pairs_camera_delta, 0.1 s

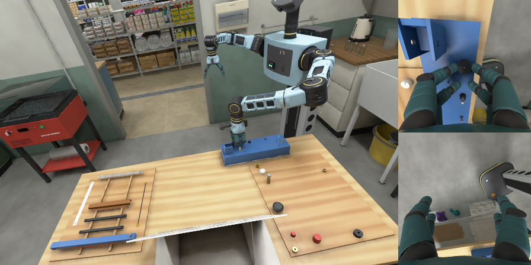R 107 -405 1404, 15 79 60, 98 -4 -18, 112, tips 19 -66 131, 19 66 131, -19 66 131, -19 -66 131. L 201 48 1046, 14 79 60, -15 -58 80, 21, tips 19 18 131, 19 -19 131, -19 -14 130, -19 14 130. Base. Camera 770, -14 -79 -60

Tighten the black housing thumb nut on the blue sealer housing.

R: index index_x=+0 index_y=+0 index_z=+0 | L: position x=-1 y=-1 z=+3 rotation rx=-1.4 ry=-7.5 rz=-5.8 grip=+2 thumb thumb_x=+0 thumb_y=+2 thumb_z=+0 index index_x=+0 index_y=-2 index_z=+0 middle middle_x=+0 middle_y=+0 middle_z=-1 ring ring_x=+0 ring_y=-1 ring_z=-1 | base forward=+0 left=+0 turn_left=+0.0
